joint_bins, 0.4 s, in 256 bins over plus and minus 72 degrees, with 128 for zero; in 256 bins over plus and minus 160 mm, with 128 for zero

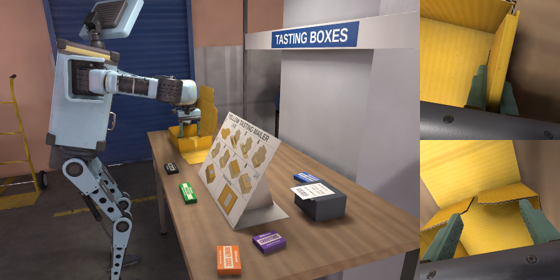R joints 98 34 -96 103 80 -81 -15, 455 -142 909, 1 0 -100, -100 8 -1, 74. L joints 85 22 -91 75 91 -88 53, 446 123 825, -38 -1 -93, -2 100 -1, 9. Torso joints 478. Base. Camera 146 -1505 1326, 28 91 -31, 95 -30 -4

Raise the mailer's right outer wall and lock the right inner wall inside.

128 135 132 132 126 123 170 117 128 128 128 128 128 128 128 0 128 128 128 128
